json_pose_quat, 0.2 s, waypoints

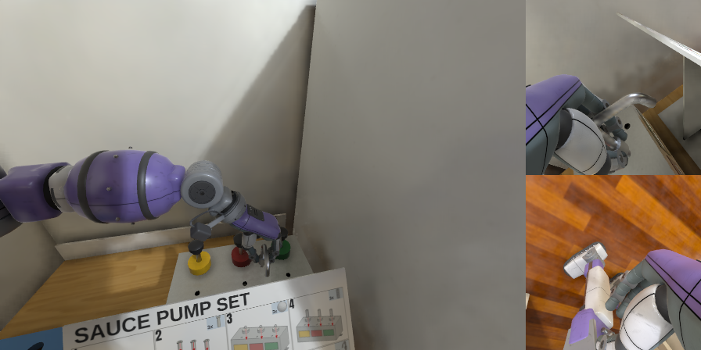R -28 -214 472, 75 44 -50, -60 12 -79, 30, tips 15 25 124, 21 69 125, 4 69 126, -12 70 122. L 451 74 982, 1 2 -100, -34 94 1, 7, tips 15 -35 124, 25 -58 125, 5 -56 125, -10 -43 55. Base. Camera 181 18 1331, 88 17 -45, 20 -98 0
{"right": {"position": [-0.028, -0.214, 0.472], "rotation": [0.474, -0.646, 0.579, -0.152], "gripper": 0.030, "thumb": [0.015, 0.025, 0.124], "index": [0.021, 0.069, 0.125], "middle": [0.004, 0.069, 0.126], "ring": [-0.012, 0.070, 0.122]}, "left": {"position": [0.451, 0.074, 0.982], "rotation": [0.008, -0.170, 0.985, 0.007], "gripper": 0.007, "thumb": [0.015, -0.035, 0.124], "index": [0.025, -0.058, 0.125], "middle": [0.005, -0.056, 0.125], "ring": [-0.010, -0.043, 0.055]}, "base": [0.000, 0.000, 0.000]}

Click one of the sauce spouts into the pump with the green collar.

{"right": {"position": [-0.029, -0.214, 0.471]}, "left": {"position": [0.464, 0.035, 0.982], "rotation": [0.004, -0.170, 0.985, 0.002], "gripper": 0.000, "thumb": [0.018, -0.059, 0.114], "index": [0.021, -0.043, 0.120], "middle": [0.005, -0.045, 0.119]}}
